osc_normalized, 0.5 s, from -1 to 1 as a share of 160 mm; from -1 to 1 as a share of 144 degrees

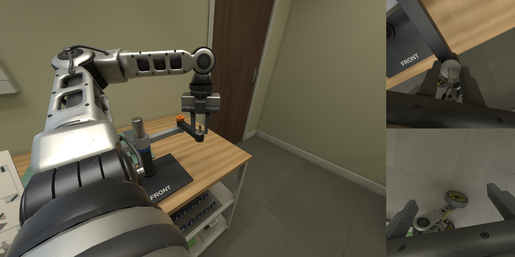R 100 -499 718, 0 0 -100, -87 -50 0, 110. L 328 370 1002, 0 0 -100, 76 -65 0, 31. Base. Head 55 30. Camera 92 74 1224, 50 71 -50, 82 -57 0

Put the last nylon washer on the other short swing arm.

[0.000, 0.000, 0.000, 0.000, 0.000, 0.000, -1.00, -0.005, -0.004, -0.079, 0.000, 0.000, 0.000, 1.00, 0.000, 0.000, 0.000, 0.000, 0.000]
